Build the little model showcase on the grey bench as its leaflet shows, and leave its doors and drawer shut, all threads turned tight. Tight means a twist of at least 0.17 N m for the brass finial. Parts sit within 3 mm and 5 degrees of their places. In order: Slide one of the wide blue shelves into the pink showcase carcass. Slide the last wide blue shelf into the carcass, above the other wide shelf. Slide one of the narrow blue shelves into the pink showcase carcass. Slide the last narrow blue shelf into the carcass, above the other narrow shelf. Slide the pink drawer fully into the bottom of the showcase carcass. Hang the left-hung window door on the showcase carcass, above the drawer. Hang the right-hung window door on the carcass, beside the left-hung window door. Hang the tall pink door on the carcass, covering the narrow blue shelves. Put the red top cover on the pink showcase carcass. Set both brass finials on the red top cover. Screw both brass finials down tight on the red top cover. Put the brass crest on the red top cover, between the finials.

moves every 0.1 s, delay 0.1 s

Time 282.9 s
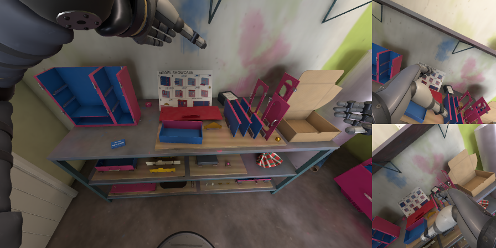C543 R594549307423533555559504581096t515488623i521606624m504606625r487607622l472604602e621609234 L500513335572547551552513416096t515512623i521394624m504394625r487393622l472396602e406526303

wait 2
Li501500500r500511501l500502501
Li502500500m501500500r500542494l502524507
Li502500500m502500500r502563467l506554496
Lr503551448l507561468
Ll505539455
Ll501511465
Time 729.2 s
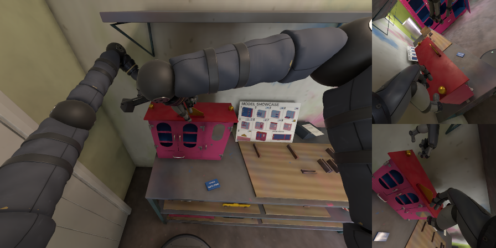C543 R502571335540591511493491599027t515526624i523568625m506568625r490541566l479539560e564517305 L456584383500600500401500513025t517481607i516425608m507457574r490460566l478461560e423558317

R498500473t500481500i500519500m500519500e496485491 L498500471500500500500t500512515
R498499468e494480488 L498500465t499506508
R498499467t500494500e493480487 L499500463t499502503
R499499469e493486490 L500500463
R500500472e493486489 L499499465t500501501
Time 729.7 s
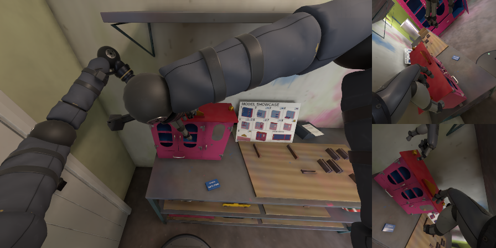C543 R501571319540591511493491599070t515504624i523589625m506589625r490541566l479539560e561506298 L455584365499600501401499513045t515495623i515411624m507457574r490460566l478461560e404571308

R500500479e493485488 L499499467t500501500
R500500486e495488490 L499500469
R499500493e498494495 L499500476
L500500485
L501500493
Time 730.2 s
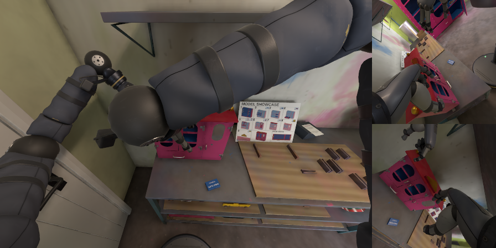C543 R501571312540591511493491599070t515504624i523589625m506589625r490541566l479539560e559501294 L454584351500600501401500513046t515496623i515411624m507457574r490460566l478461560e396576301

R501500501
hold
hold
hold
hold
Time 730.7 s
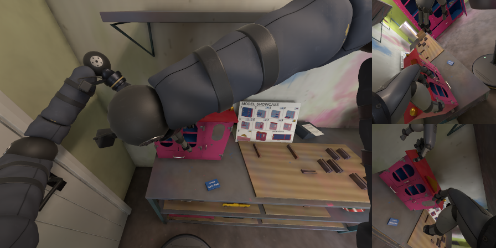C543 R501571312540591511493491599070t515504624i523589625m506589625r490541566l479539560e558501294 L455584350500600500401500513046t515496623i515411624m507457574r490460566l478461560e395576300

hold
hold
hold
L500500500
hold
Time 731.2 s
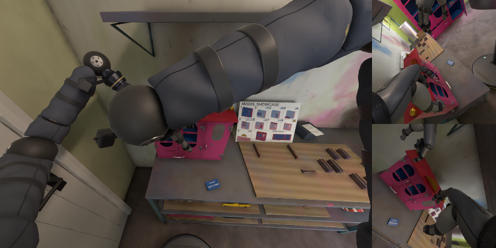C543 R501571312540591511493491599070t515504624i523589625m506589625r490541566l479539560e558501294 L454584350500600500401500513046t515496623i515411624m507457574r490460566l478461560e395576300

hold
hold
hold
hold
hold
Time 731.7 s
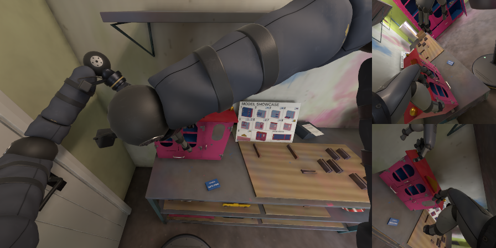C543 R501571312540591511493491599070t515504624i523589625m506589625r490541566l479539560e558501294 L454584350500600500401500513046t515496623i515411624m507457574r490460566l478461560e395576300

done
